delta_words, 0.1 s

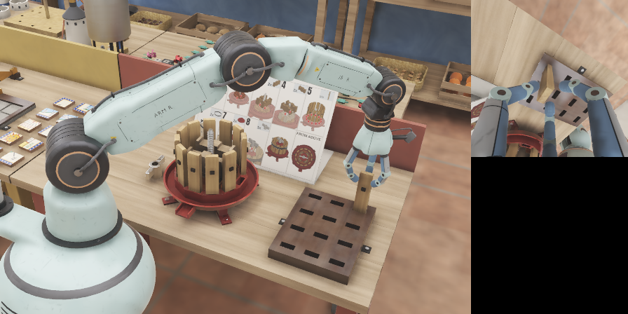R 343 798 1052, 0 100 0, -43 0 -90, 37, tips 0 -27 147, 23 13 146, -23 14 146. Base. Camera 946, 1 58 82, 100 -2 0

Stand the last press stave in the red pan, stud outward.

R right 0 tipaway 0 close 1t500503500i498499500m501499500 B500500500
